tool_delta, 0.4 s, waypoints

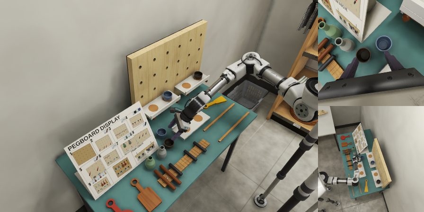R 81 977 798, -51 85 -9, -18 0 98, 76. Base. Camera 1801, 1 70 72, 100 -1 0

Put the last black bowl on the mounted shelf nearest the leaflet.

R516470524505500493500 B500500500
